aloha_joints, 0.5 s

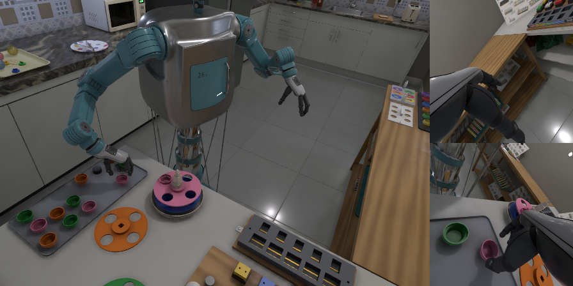R joints -49 18 49 116 84 -81 -85, 111 -425 899, 0 0 -100, 65 76 0, 34, tips 15 13 124, 15 81 125, 6 43 74. L joints 3 44 -3 144 32 -96 36, 360 283 1053, 0 0 -100, -100 0 0, 96, tips 15 12 123, 21 -106 124, 4 -106 125. Torso joints 421. Base. Camera 842 -706 1632, -54 58 -61, 69 72 8
[0.061, 0.768, -0.049, 2.511, 0.559, -1.671, 0.625, 1.00, 0.015, 0.012, 0.123, 0.021, -0.106, 0.124, 0.004, -0.106, 0.125, -0.861, 0.319, 0.861, 2.023, 1.461, -1.408, -1.478, 0.36, 0.015, 0.013, 0.124, 0.015, 0.081, 0.125, 0.006, 0.043, 0.074, 0.421, 0.000, 0.000, 0.000]

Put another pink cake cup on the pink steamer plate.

[0.061, 0.768, -0.049, 2.511, 0.559, -1.671, 0.625, 1.00, 0.015, 0.012, 0.123, 0.021, -0.106, 0.124, 0.004, -0.106, 0.125, -0.825, 0.313, 0.805, 1.943, 1.426, -1.372, -1.536, 0.26, 0.015, 0.020, 0.125, 0.015, 0.073, 0.125, 0.006, 0.043, 0.074, 0.421, 0.000, 0.000, 0.000]
